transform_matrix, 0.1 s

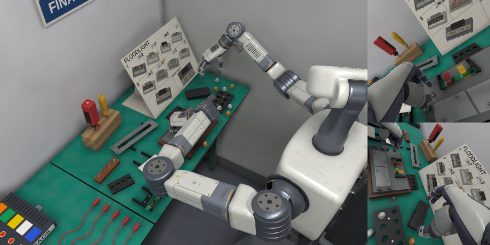R 666 -325 169, 0 0 -100, 58 82 0, 65, tips 15 7 124, 23 87 126, 6 87 125, -10 40 66, -22 39 60. L 591 -18 78, 12 1 -99, -96 -25 -12, 6, tips 15 -32 124, 15 -62 126, 7 -44 74, -10 -40 66, -22 -39 59. Base. Camera -15 653 1068, 45 -52 -72, -75 -66 0
right matrix: -0.817 0.576 -0.001 0.666 0.576 0.817 0.000 -0.325 0.001 -0.001 -1.000 0.169; gripper: 0.065; thumb: 0.015 0.007 0.124; index: 0.023 0.087 0.126; middle: 0.006 0.087 0.125; ring: -0.010 0.040 0.066; little: -0.022 0.039 0.060
left matrix: 0.248 -0.962 0.119 0.591 -0.969 -0.248 0.008 -0.018 0.021 -0.117 -0.993 0.078; gripper: 0.006; thumb: 0.015 -0.032 0.124; index: 0.015 -0.062 0.126; middle: 0.007 -0.044 0.074; ring: -0.010 -0.040 0.066; little: -0.022 -0.039 0.059
base: 0.000 0.000 0.000

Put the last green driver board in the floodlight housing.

right matrix: -0.817 0.577 -0.001 0.666 0.577 0.817 -0.001 -0.325 0.000 -0.002 -1.000 0.169; gripper: 0.066; thumb: 0.015 0.006 0.124; index: 0.024 0.087 0.126; little: -0.021 0.039 0.060
left matrix: 0.222 -0.968 0.113 0.567 -0.975 -0.222 0.012 0.035 0.014 -0.113 -0.993 0.079; middle: 0.007 -0.044 0.073; ring: -0.010 -0.040 0.065; little: -0.021 -0.039 0.059
